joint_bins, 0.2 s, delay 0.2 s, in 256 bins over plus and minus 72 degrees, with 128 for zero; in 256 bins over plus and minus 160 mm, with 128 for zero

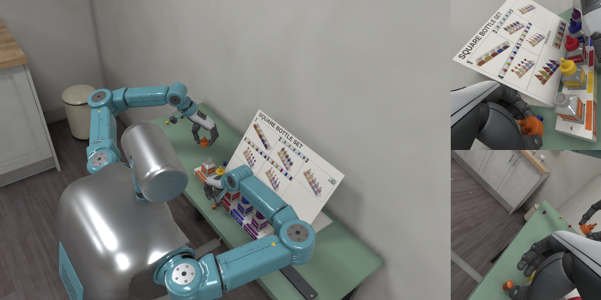R joints 110 21 -93 111 96 -50 0, 406 63 53, 0 0 -100, 0 100 0, 25, tips 15 27 124, 24 67 125, 6 66 125. L joints 121 72 -90 115 99 -66 4, 500 274 134, 0 1 -100, -77 64 1, 25, tips 16 -28 124, 24 -68 125, 6 -67 125. Torso joints 198. Base. Camera -148 -657 1092, 47 58 -66, 81 -59 6

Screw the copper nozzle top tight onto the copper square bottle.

128 128 128 128 128 128 128 67 128 128 128 128 128 128 128 128 128 129 122 128 137 116 124 156 27 128 128 128 128 128 128 128 128 128 128 128 128 128
